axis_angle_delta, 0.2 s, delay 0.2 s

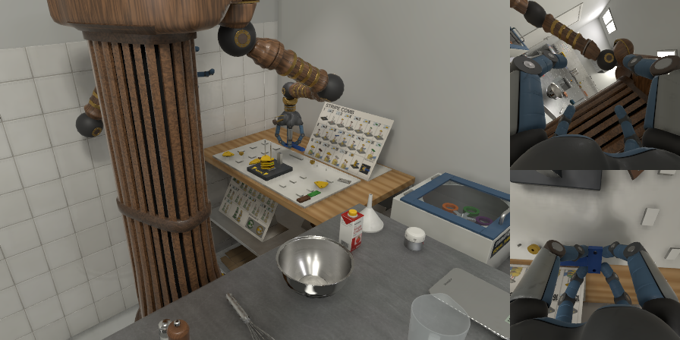R 677 -147 943, 0 0 -100, 88 48 0, 34, tips 0 -28 178, 27 2 178, 2 26 177, -30 -1 178. L 259 94 1388, -25 -92 30, 38 19 90, 138, tips 0 79 179, 78 0 179, 0 -79 179, -78 0 179. Base. Camera -1034 -995 1714, 76 48 -44, 52 -85 -2

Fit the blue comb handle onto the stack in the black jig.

right position: -6.7 0.1 5.3; rotation: -0.01 0.01 1.00 26.7; gripper: 1.9; thumb: 0.0 0.9 -0.4; index: -0.8 -0.9 -0.3; middle: -0.8 -0.5 -0.2; ring: 1.3 0.2 -0.6
left position: -0.1 -0.1 0.0; gripper: 13.8; thumb: 0.0 0.0 0.0; index: 0.0 0.0 0.0; middle: 0.0 0.0 0.0; ring: 0.0 0.0 0.0
base: 0.0 0.0 0.0
